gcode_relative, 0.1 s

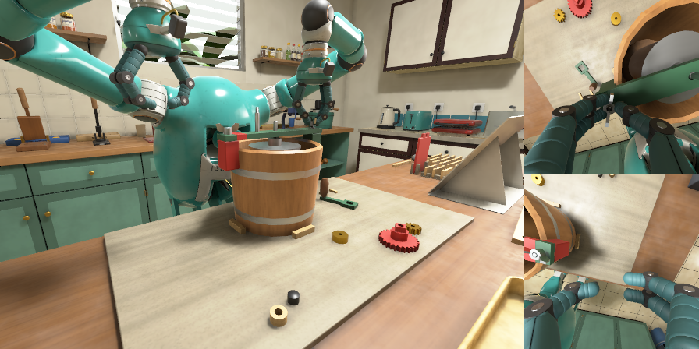R 431 -284 287, -2 -1 -100, 29 -96 0, 29, tips 0 -24 129, 12 22 131, -12 23 131. L 434 92 258, -2 3 -100, -40 -92 -2, 6, tips 0 12 145, 12 -10 146, -12 -13 146. Base. Camera 889 -399 296, -78 56 -28, 59 81 0

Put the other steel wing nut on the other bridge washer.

T1 G91 G1 X0.0 Y0.0 Z0.0 A0.0 B0.0 C0.0 S29.3
T2 G91 G1 X0.2 Y-0.2 Z0.4 A0.0 B0.0 C0.0 S0.0
T2 M100 (thumb) 0.0 1.4 0.5
T2 M100 (index) 0.0 -1.3 0.5
T2 M100 (middle) 0.0 -1.6 0.7
